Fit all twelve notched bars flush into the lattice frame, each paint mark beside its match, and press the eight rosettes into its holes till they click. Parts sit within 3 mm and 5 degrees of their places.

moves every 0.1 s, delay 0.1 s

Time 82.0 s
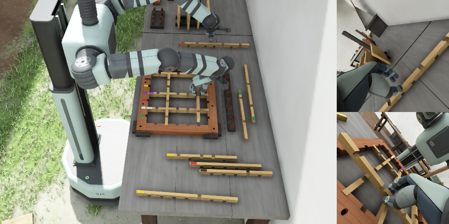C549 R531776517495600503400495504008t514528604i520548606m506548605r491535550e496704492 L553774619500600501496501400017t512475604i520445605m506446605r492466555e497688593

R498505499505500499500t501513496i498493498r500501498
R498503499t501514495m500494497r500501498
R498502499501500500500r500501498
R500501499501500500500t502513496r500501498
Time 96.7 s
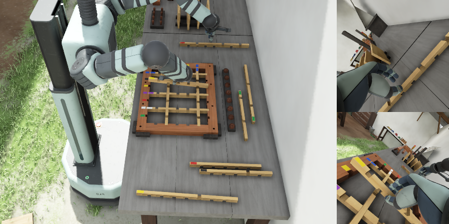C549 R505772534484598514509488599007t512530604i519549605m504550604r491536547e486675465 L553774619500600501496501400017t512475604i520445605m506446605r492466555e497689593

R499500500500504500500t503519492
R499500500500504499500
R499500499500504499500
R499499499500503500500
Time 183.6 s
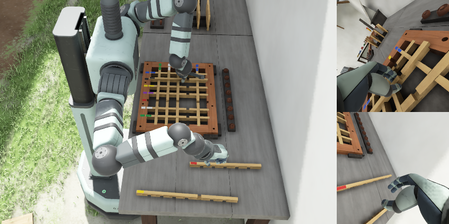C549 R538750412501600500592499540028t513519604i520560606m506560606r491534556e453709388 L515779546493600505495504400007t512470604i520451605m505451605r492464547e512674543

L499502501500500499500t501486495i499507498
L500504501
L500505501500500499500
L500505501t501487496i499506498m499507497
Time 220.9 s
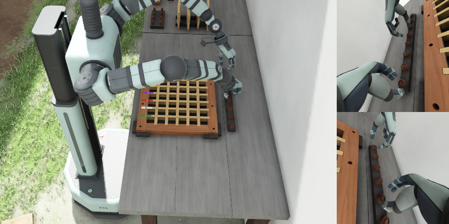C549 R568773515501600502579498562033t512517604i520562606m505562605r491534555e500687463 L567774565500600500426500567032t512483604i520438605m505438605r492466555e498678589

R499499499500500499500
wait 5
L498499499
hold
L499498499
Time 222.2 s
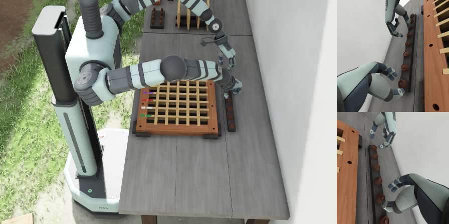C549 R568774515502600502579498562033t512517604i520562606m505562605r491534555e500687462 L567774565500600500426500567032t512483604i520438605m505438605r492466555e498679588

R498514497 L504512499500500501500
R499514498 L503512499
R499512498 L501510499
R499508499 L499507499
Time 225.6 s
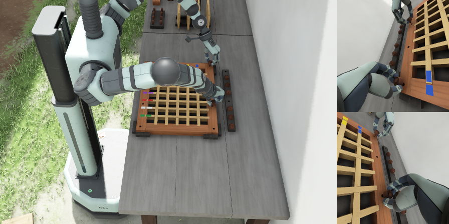C549 R548773504500600502579499562017t512523604i520553605m505553605r491536547e494677448 L549773571499600500426499567017t512475604i521444605m505447605r492464547e490669594

Rt502511497 Li498506498m500501499
R499501500 L499501500498500498500t501493498i499505498
R500503501t501510498 L499503502495500496500m500501500
R500504502 L499505503494500495500t501492498i499506499
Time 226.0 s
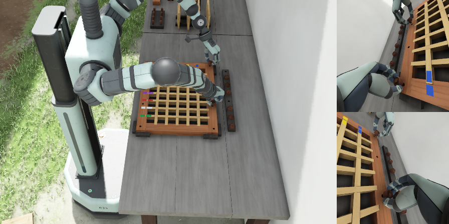C549 R548774504500600502579499562017t513523604i520553605m505553605r491536547e494677448 L549773571501600498426502568017t512475604i520444605m505446604r492464547e490670595

R500503501 L499504502t502489497i499508498m500503499
R498503500t501509498i499494499m500497499 L498503500t502488496m500504498
R497502498t501508498 L497501499500500500500
R497502498t501507498i499495498m500498499 L496501499t501490497m500503499
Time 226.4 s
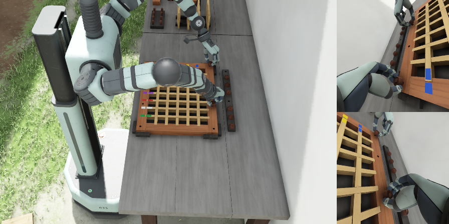C549 R548775505500600502579499562018t513523605i520553606m505553605r491536547e495678448 L549775572505600494426508567017t512474604i521444605m505446604r492464547e490672599

R499501499t501505499i499496499m500499500r500499501 L498502499t502487496i498509497m500504499
Rt501504499r500499502 Lt502488496
Rt501506499r500499503
R499499500t501507499i499495499m500498499r500500501 Lt502487496i498509498
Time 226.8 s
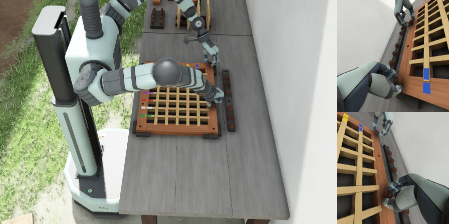C549 R548776504500600502579499562018t513522604i520554606m505553606r491535549e495678448 L549776572504600494426507567017t512474604i520444605m505447604r492464547e490673599

Rt501506499
Rt501505499i499496499 Lt502485496
Rt501504499m500499500r500499501
Rt500503499r500499502 Lt502487496
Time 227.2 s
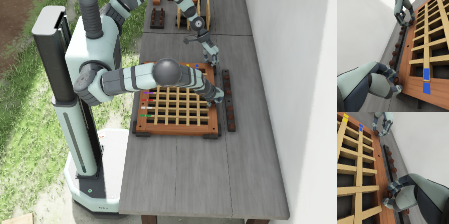C549 R548776504500600502579499562018t513522605i520554606m505553605r491535549e495678448 L549776572504600494426507567016t512474604i520444605m505447604r492464547e490673599

R499500499t500502500i500498500m500499500r500500501 L499500500t501494498i499505498m500502499
R499501499t500501500i501500500m500500499r500501499 L500502500t500501500i500501500m500501500
R499502500t501500500i500501500m500501500 L500503499i500499500m500499500
R499502500t500499500 L499502499
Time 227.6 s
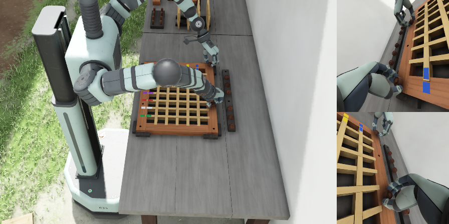C549 R548777504500600502579499562020t513521605i521554606m505554605r491535549e496679449 L549777572504600494426507567019t512476604i520443605m505446604r492464547e491674599

Ri499501500m500501500 Lt500500499i500499500m500498500
R499500499t500499500i500502500m500502500 Lt500501500i500499500m500498500
R499498499t500496500i500505500m500505500 L499497500t500505500i500495500m500494500
R499494499t500495500i500508499m500507500r500499503 L499493499t500507500m500494500r500501504
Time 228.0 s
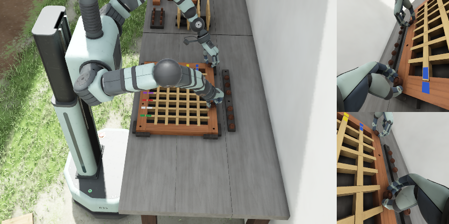C549 R548777504500600502579499562023t513520605i520556606m505555605r491536549e496679449 L549777572504600494426507567021t512477604i520442606m505444604r492464547e491674599

R499490500t500496500i500506499r500499504 L499490499i500497500
R499490500t500499500r500499505 L499490499t500503500m500498501r500501504
R501493501 L501492497501500501500r500501504
R506496504i500499500r500499502 L506496493502500502500r500501504
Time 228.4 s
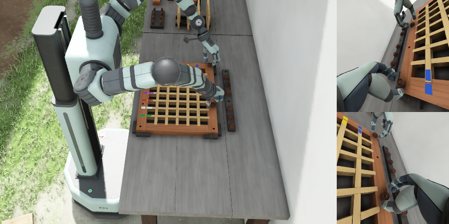C549 R548774505500600502579499562033t513516605i520562605m505562605r492534553e495677448 L549773572504600494426507567032t512483604i520438606m505439605r492465551e490672599

R510498507i500499500 L509498489503500503500r500501504
R511500507500501500500r500500501 L510499488503500503500
R507501506 L508500490503500502500
R502502503 L503503495
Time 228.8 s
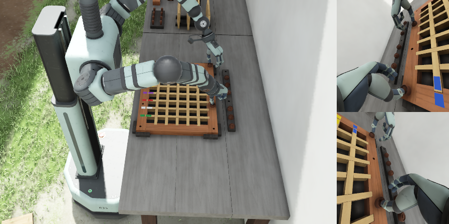C549 R552774507500600502579499561032t513517605i520562605m505562605r492534555e496678451 L553773568500600498426502567032t512483604i520438606m505439605r492466555e492671594

R500504500 L499505499
R499508500 L498507500
R499510500 L499510500
R500512499t501503499 L500511500
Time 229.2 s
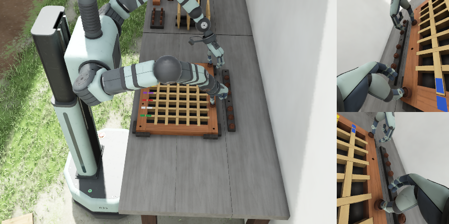C549 R552774508501600502579498561034t511515605i520562605m505562605r492534555e496679452 L553774567500600499426501567032t511483604i520438606m505439605r492466556e493672592

R500513499 L499512500t502500501
Rt502504499 L499512501
Rt502505500 Lt503499501
Rt503506500
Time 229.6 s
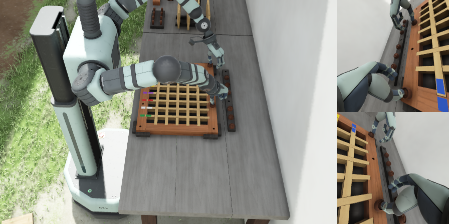C549 R552774508500600501579499561035t511514604i520562605m505562605r492534555e497680453 L554774567500600499426500567033t511484604i520438606m505439605r492466556e494673591

Lt503499501
R498508498t503507501 L498508502t504498501
R497501497 L496502503
R493499495t503507501 L492499506
R486501490 L486501511
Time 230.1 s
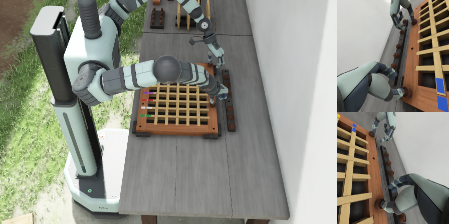C549 R552774507500600501579500561032t512517604i520562605m505562605r492534555e496679453 L553774567499600500426499567031t512482605i520438606m505439605r492466556e493672591

R484506489 L484506512
R489510493t501500500 L490509507t499502500
R496510498t499497500 L497509501t498501500
Rt499496500
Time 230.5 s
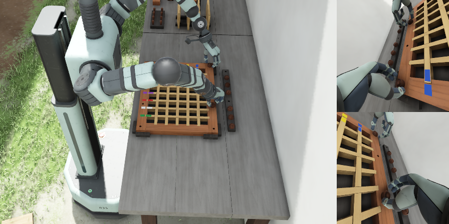C549 R548776504500600501579499561027t514522605i520562605m505562605r492534555e495678449 L549776571500600499426500567031t515482605i520438606m505439605r492466556e492672595

Rt498496500
Rt498496500 Lt498500499
hold
Rt498496500 L499501500t498500499
L499500500
Rt498497500
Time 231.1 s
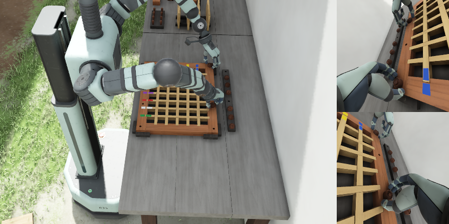C549 R548778504500600502579499561032t513518604i520562605m505562605r492534555e496679449 L549777571500600499426501567032t513483604i520438605m505439605r492466556e492673595

Rt499501500i500498500m500498500 Lt500499500i500503500m500502500
Rt500505500i500495500m500495500 Lt500496501i500506500m500505500
Rm500495500
Rt500505500i500495500m500495500 Lt500496500i500506500m500505500
Rt500505500i500496500m500496500 Lt501494500i500504500m500504500
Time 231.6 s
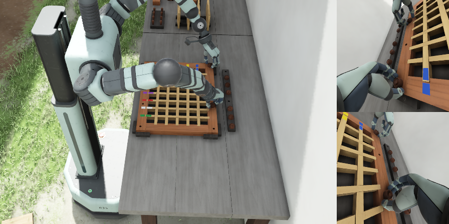C549 R548777504500600501579499561025t513519605i520557605m505557605r492534555e496679449 L549777571500600499426501567026t512481605i520443606m505443605r492466556e492673595

Rt500505500 Lt501491498i499504499m500504499
R500501500t500509498i499496499m500496499 Lt502478493i498510497m500509496r500500498
Rt502520493i498491497m500492496r500500498 Lt503476491i498512496m500510495
Rt502523491i498490496m500490495 Lt502481493i499510496m500508496r500500497
R500500500t502522493i499489497m500490496r500500497 L500499499t502481493i498512496m500509496
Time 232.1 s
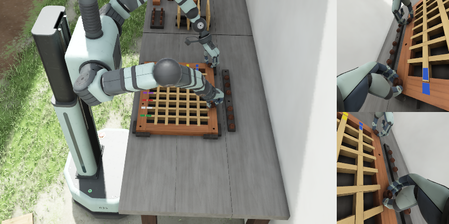C549 R548778504500600501579499561017t513524604i520554605m505553605r492534555e496679449 L549777571500600499426500567017t512475604i520446605m505447604r492466554e492673595

R500499500t502523491i499488496m499489495 Lt502481494i498511497m500508497r500500498
Rt502524491r500500498 L500498499r500500498
Rt501517495i498492498m499493498r500500498
Rt501512497i499494499m500495499r500500498 Lt502485496i499508498m500505498r500500498
Rt500509498i499496499m500497499r500500498 Lt501490497i499505498m500503499r500500498
Rt500506498i500498499m500498499r500500498 Lt501492498m500502499r500500498
Rt499500500i500501500m500501500r500501498 Lt501492498i499504499r500499498
